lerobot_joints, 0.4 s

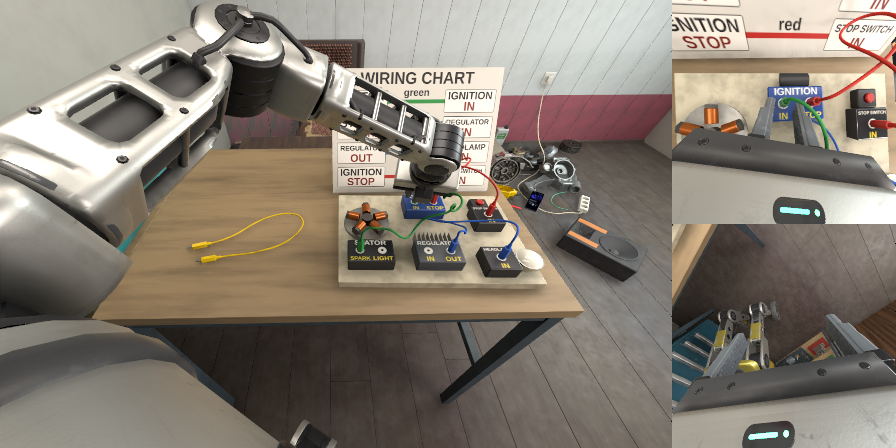R joints 157 82 -121 122 -63 115 -136, 280 -350 324, 0 0 -100, 0 -100 0, 110. L joints 99 15 -122 78 68 -58 91, 609 105 87, 53 14 -84, 25 -97 0, 26. Torso joints 398. Base. Head 29 46. Camera 111 39 473, 61 33 -72, 48 -88 0
{"right_j1.pos": 157.2, "right_j2.pos": 82.0, "right_j3.pos": -121.1, "right_j4.pos": 121.9, "right_j5.pos": -62.5, "right_j6.pos": 115.2, "right_j7.pos": -136.2, "right_grip.pos": 100, "left_j1.pos": 98.9, "left_j2.pos": 15.1, "left_j3.pos": -122.1, "left_j4.pos": 78.2, "left_j5.pos": 68.2, "left_j6.pos": -58.0, "left_j7.pos": 90.5, "left_grip.pos": 24, "t1.pos": 398.3, "forward.pos": 0.0, "left.pos": 0.0, "turn_left.pos": 0.0, "pan.pos": 28.7, "tilt.pos": 45.8}

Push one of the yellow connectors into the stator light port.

{"right_j1.pos": 157.2, "right_j2.pos": 82.0, "right_j3.pos": -121.1, "right_j4.pos": 122.0, "right_j5.pos": -62.6, "right_j6.pos": 115.1, "right_j7.pos": -136.1, "right_grip.pos": 100, "left_j1.pos": 108.0, "left_j2.pos": 27.0, "left_j3.pos": -117.4, "left_j4.pos": 89.6, "left_j5.pos": 85.1, "left_j6.pos": -63.2, "left_j7.pos": 69.9, "left_grip.pos": 47, "t1.pos": 398.6, "forward.pos": 0.1, "left.pos": 0.0, "turn_left.pos": 0.0, "pan.pos": 28.7, "tilt.pos": 45.8}
